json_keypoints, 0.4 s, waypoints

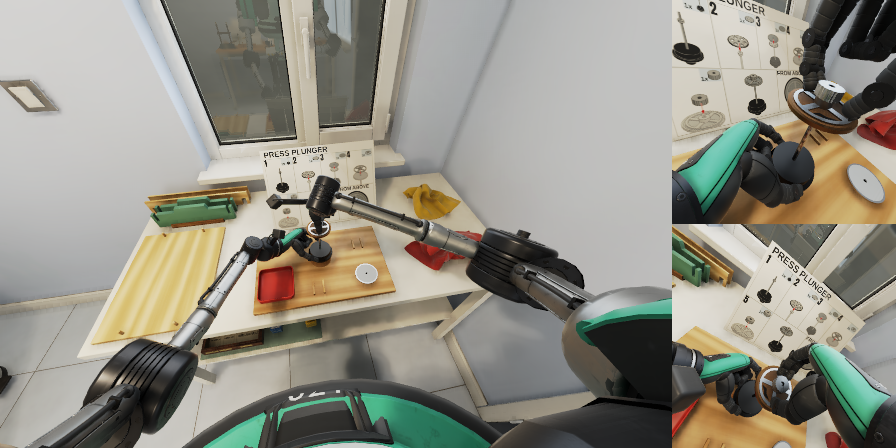R 525 -30 955, 0 1 -100, 100 -8 0, 32, tips 15 23 124, 23 70 125, 6 71 125, -10 40 66, -21 39 59. L 531 -17 825, -19 -74 -65, -97 25 0, 40, tips 16 -9 124, 16 -84 125, 6 -45 63, -10 -43 56, -22 -42 51. Base. Head -9 47. Camera 86 -12 1436, 66 -10 -74, -15 -99 0
{"right": {"points": [525.0, -31.2, 1074.6, 498.9, -28.1, 954.7, 550.6, -32.2, 954.5], "thumb": [14.8, 23.5, 124.2], "index": [23.4, 69.8, 125.3], "middle": [6.3, 70.9, 124.8], "ring": [-9.8, 40.0, 65.8], "little": [-21.4, 38.7, 58.7]}, "left": {"points": [554.2, 71.4, 902.9, 501.8, -9.4, 825.1, 560.3, -24.6, 825.1], "thumb": [16.4, -8.8, 124.3], "index": [16.3, -83.5, 125.4], "middle": [6.1, -44.8, 63.1], "ring": [-10.0, -42.9, 56.2], "little": [-22.0, -41.9, 50.7]}, "base": [0.0, 0.0, 0.000], "head": [-0.151, 0.815]}

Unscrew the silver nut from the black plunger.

{"right": {"points": [527.0, -27.9, 1074.8, 510.6, -7.4, 954.8, 543.9, -48.0, 954.9], "thumb": [15.0, 23.1, 124.2], "index": [23.4, 69.9, 125.3], "middle": [5.8, 71.1, 124.9], "ring": [-9.8, 40.3, 66.1], "little": [-21.3, 38.5, 59.3]}, "left": {"points": [552.8, 70.5, 897.6, 507.5, -11.7, 819.5, 551.2, -23.2, 819.3], "thumb": [13.8, -41.9, 118.3], "index": [18.1, -51.8, 119.1], "middle": [6.1, -44.4, 63.2], "ring": [-10.2, -42.7, 56.1], "little": [-21.6, -41.9, 50.5]}, "base": [0.0, 0.1, 0.000]}
